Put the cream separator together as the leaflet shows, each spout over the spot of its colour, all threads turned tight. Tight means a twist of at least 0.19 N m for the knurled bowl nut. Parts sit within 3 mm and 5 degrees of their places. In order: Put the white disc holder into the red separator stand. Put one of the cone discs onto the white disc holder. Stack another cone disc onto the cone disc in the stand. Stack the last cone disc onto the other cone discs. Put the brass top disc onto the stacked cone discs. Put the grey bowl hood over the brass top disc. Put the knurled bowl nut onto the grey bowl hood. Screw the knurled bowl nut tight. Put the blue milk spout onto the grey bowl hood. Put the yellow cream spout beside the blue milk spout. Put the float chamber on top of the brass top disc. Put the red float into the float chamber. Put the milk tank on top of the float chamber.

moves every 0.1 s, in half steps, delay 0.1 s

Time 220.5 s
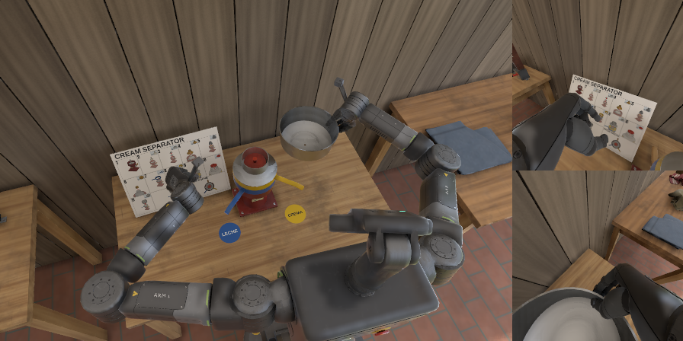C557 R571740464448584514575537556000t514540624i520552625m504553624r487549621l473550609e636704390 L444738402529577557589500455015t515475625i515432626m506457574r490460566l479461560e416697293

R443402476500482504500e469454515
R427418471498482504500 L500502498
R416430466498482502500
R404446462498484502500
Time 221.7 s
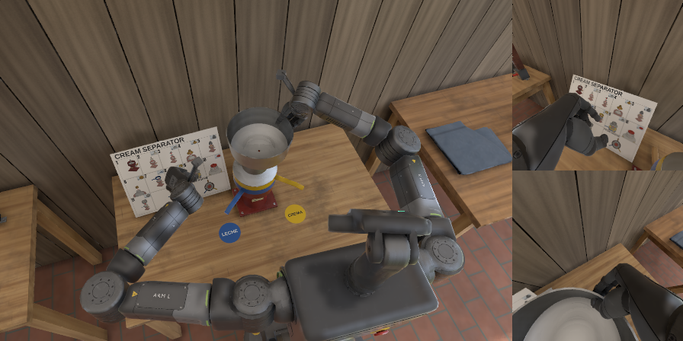C557 R518718443446584498554537575000t514540624i520552625m504553624r487549621l473550609e601691396 L444738402529577557589500455015t515475625i515432626m506457574r490460566l479461560e416697293

Rt504529486m501494498r502494497
hold
hold
hold
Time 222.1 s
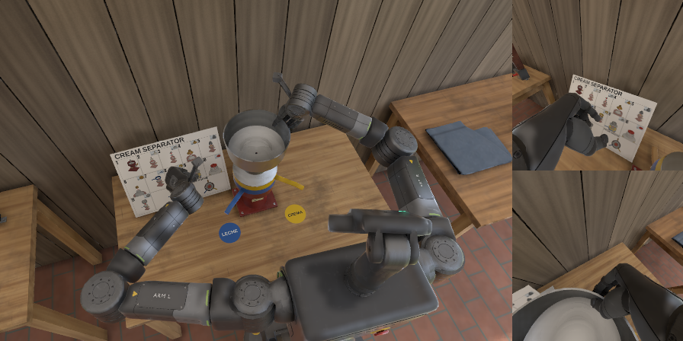C557 R517718443446584497554537576000t514540624i520552625m504553625r488550621l473550609e600692396 L444738402529577557589500455015t515475625i515432626m506457574r490460566l479461560e416697293

hold
hold
R506498498
hold
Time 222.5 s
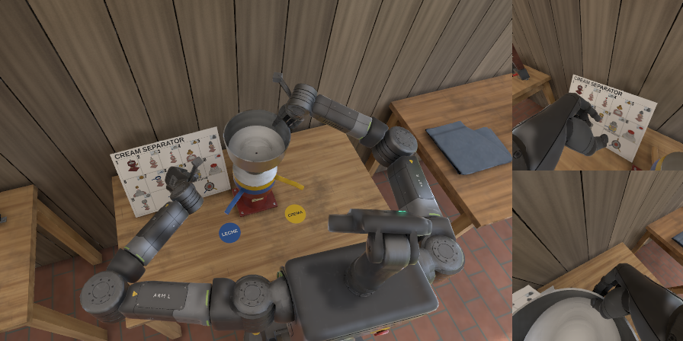C557 R517718443446584497554537576000t514540624i520552625m504553625r488550621l473550609e600692396 L444738402529577557589500455015t515475625i515432626m506457574r490460566l479461560e416697293

hold
hold
R498508502
R494518504
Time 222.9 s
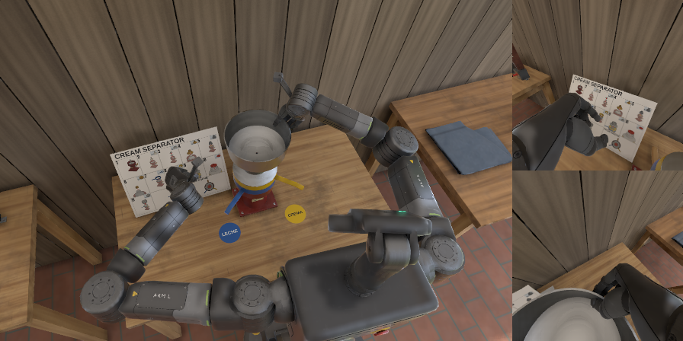C557 R518719443446584497554537576000t514540624i520552625m504553625r488550621l473550609e600692396 L444738402529577557589500455015t515475625i515432626m506457574r490460566l479461560e416697293

R494528506
R496530504496500502500
R500528502
R502522500
